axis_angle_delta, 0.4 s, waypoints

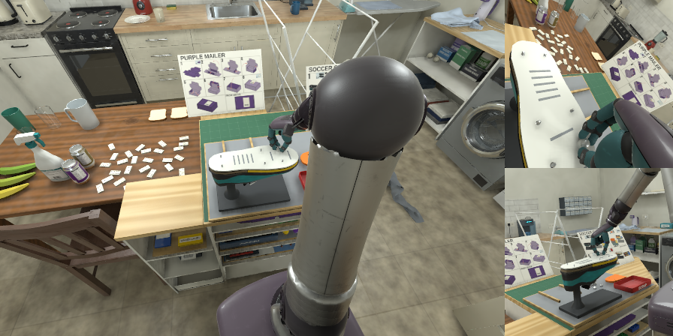R 507 -125 229, -1 -1 -100, 89 46 -1, 9, tips 14 34 124, 24 58 125, 5 58 125, -10 42 56, -22 42 51. Base. Camera 16 129 754, 62 -20 -76, -31 -95 0

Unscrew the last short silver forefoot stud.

position: 0.1 0.0 0.0; rotation: 0.02 -0.01 1.00 56.4; gripper: 0.0; thumb: 0.0 1.4 -0.5; index: -0.2 -0.9 -0.3; middle: 0.1 -0.6 -0.3; ring: -0.1 0.0 0.0; little: 0.1 0.0 0.0
base: 0.0 0.0 0.0
